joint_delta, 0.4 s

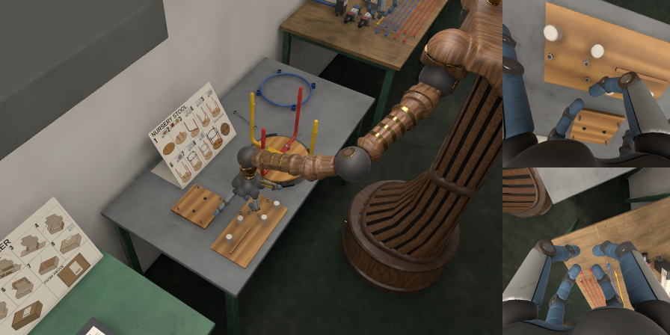R joints 83 86 -82 117 90 -98 98, 539 -485 389, 0 0 -100, 43 -90 0, 40, tips 0 -30 179, 30 0 179, 0 30 179, -29 0 178. L joints 81 80 -113 81 84 -66 -27, 563 683 81, 0 -1 -100, -87 50 0, 21, tips 0 20 163, 146 0 158, 0 -20 162, -146 0 158. Torso joints 378. Base. Camera -42 1617 1579, 35 -55 -75, -84 -54 1

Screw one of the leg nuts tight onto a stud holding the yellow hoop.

R500500500500500500500501i500500500m500500500r500500500 L493475486471482522492499t500500500i500500500m500500500r500500500 B500500500
